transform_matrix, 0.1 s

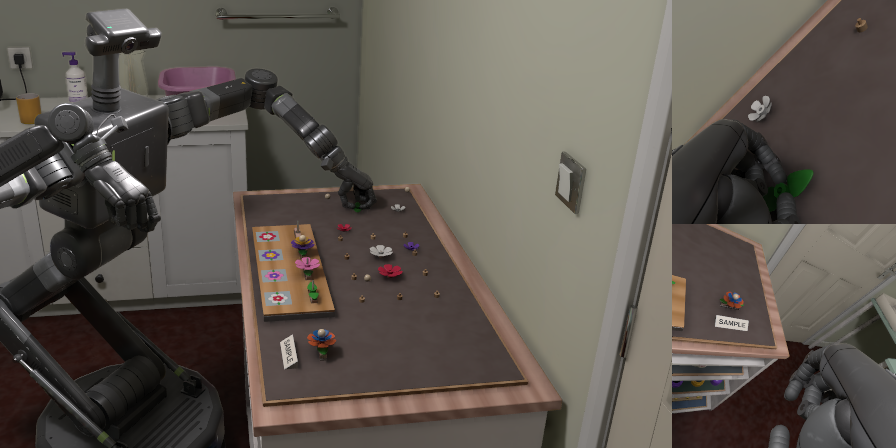R 399 -341 261, 0 0 -100, 100 0 0, 14, tips 17 27 106, 18 67 108, 6 43 74, -10 40 66, -21 39 60. L 487 456 6, 1 0 -100, -90 -44 -1, 2, tips 18 -34 106, 18 -58 108, 7 -44 67, -10 -41 60, -21 -40 54. Base. Camera 1296 -1310 893, -40 81 -43, 89 45 2
right matrix: -0.001 1.000 0.001 0.399 1.000 0.001 0.004 -0.341 0.004 0.001 -1.000 0.261; gripper: 0.014; thumb: 0.017 0.027 0.106; index: 0.018 0.067 0.108; middle: 0.006 0.043 0.074; ring: -0.010 0.040 0.066; little: -0.021 0.039 0.060
left matrix: 0.445 -0.896 0.005 0.487 -0.896 -0.445 0.002 0.456 0.000 -0.006 -1.000 0.006; gripper: 0.002; thumb: 0.018 -0.034 0.106; index: 0.018 -0.058 0.108; middle: 0.007 -0.044 0.067; ring: -0.010 -0.041 0.060; little: -0.021 -0.040 0.054
base: 0.000 0.000 0.000

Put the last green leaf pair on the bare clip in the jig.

right matrix: -0.001 1.000 0.000 0.399 1.000 0.001 0.005 -0.341 0.005 0.000 -1.000 0.261; ring: -0.010 0.041 0.066
left matrix: 0.445 -0.896 0.005 0.487 -0.896 -0.445 0.002 0.456 0.000 -0.005 -1.000 0.019; gripper: 0.000; thumb: 0.018 -0.036 0.105; index: 0.018 -0.055 0.106; ring: -0.010 -0.041 0.059
